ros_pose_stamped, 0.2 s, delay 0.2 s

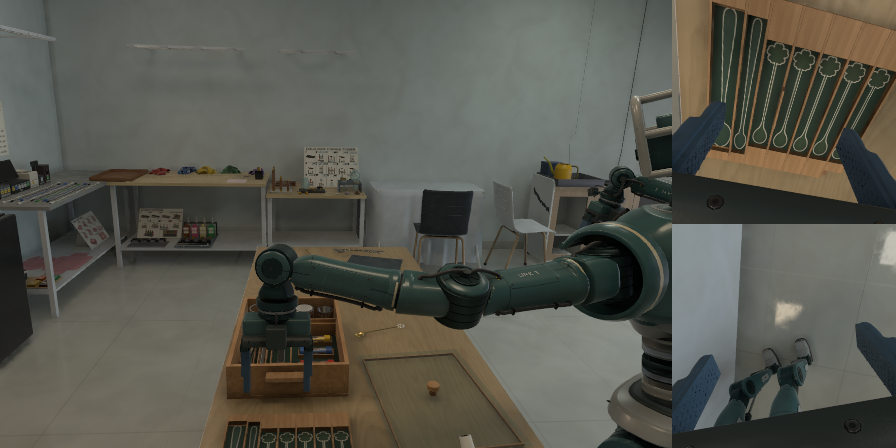R 372 -376 1164, 21 11 -97, -19 -97 -15, 110. L 303 768 1099, -11 7 -99, -51 -86 0, 90. Base. Camera -350 1115 1577, 79 -56 -25, -57 -82 2
right_pose: {position: {x: 0.3720, y: -0.3763, z: 1.1636}, orientation: {x: -0.988, y: 0.100, z: -0.100, w: 0.066}}
right_gripper: {position: 0.1100}
left_pose: {position: {x: 0.3030, y: 0.7684, z: 1.0994}, orientation: {x: -0.962, y: 0.264, z: 0.061, w: 0.019}}
left_gripper: {position: 0.0902}
base: {forward: 0.0000, left: 0.0000, turn_left: 0.000}

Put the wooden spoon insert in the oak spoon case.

left_pose: {position: {x: 0.2873, y: 0.7785, z: 1.0679}, orientation: {x: -0.958, y: 0.263, z: 0.106, w: 0.033}}
left_gripper: {position: 0.0396}
